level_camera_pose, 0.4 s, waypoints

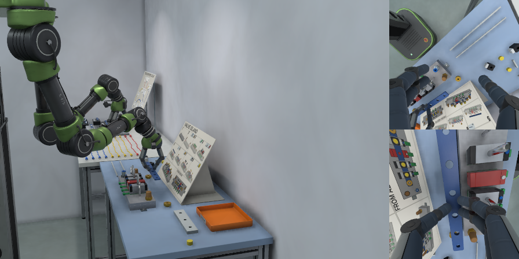R -190 541 1763, -3 100 0, -96 -3 -29, 10, tips 0 -13 144, 12 14 146, -12 14 146. L -361 413 1973, 0 100 0, 47 0 88, 85, tips 0 52 145, 12 -51 147, -12 -51 147. Base. Camera 1453, 0 21 98, 100 0 0
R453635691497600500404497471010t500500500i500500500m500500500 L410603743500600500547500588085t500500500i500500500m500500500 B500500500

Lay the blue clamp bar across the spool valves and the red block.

R436624682497600499404497472000t500510496i500490496m500490496 L410603743500600500547500588086t500501500
